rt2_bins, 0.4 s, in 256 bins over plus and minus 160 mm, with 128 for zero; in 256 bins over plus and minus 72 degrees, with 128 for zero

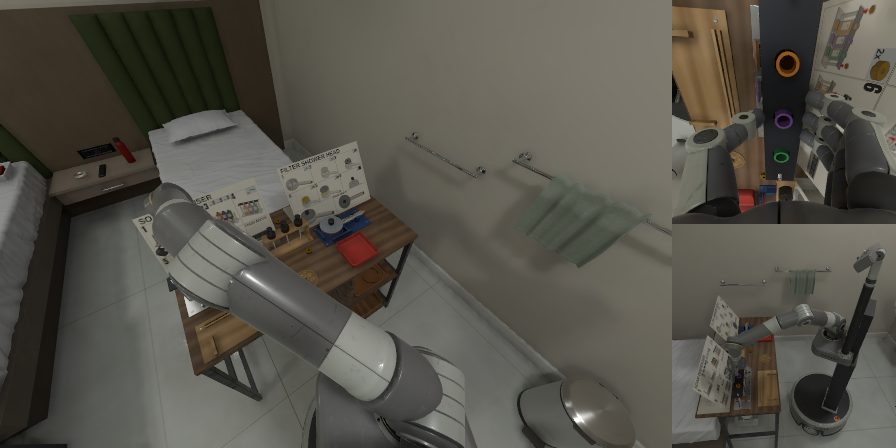R 504 538 139, 2 0 -100, 87 49 2, 50, tips 0 -38 176, 30 35 178, 0 35 178, -30 35 178. Base. Camera 19 151 823, 67 -6 -74, -8 -100 0

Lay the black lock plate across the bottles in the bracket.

0 128 128 121 128 128 128 196 128 128 128 128 128 128 128 128 128 128 128 128 128 128 128
